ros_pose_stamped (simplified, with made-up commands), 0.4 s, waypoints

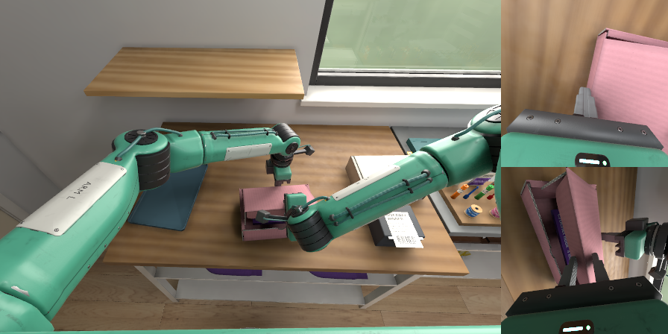R 496 -115 133, 67 5 -74, 74 6 67, 29. L 629 -103 73, 0 0 -100, -100 -8 0, 0. Base. Head -1 49. Camera 134 -3 733, 66 -1 -75, -1 -100 0
right_pose: {position: {x: 0.4956, y: -0.1146, z: 0.1331}, orientation: {x: 0.634, y: 0.684, z: 0.265, w: 0.244}}
right_gripper: {position: 0.0286}
left_pose: {position: {x: 0.6293, y: -0.1027, z: 0.0725}, orientation: {x: 0.733, y: -0.680, z: -0.001, w: 0.003}}
left_gripper: {position: 0.0000}
base: {forward: 0.0000, left: 0.0000, turn_left: 0.000}
head: {pan: -0.012, tilt: 0.849}

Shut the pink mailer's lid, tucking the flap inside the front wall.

right_pose: {position: {x: 0.4841, y: -0.1159, z: 0.1115}, orientation: {x: 0.661, y: 0.713, z: 0.173, w: 0.159}}
right_gripper: {position: 0.0453}
left_pose: {position: {x: 0.6279, y: -0.1030, z: 0.0716}, orientation: {x: 0.733, y: -0.680, z: -0.003, w: 0.004}}
left_gripper: {position: 0.0004}
